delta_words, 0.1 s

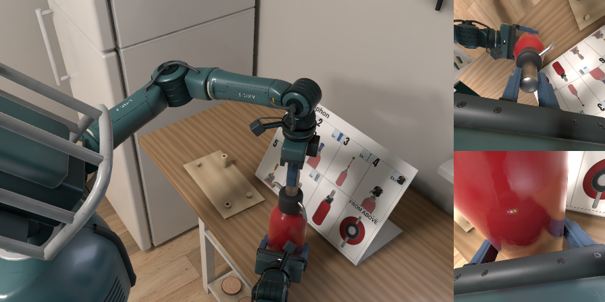R 146 1010 756, 26 33 91, 96 -1 -27, 91. L 142 756 751, 0 100 -2, 28 1 96, 27. Base. Camera 1075, 0 67 74, 100 0 0

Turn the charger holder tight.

R right 0 tipaway 0 close 11 L near 1 tipnear 1 cw 3 close 12 B500500500
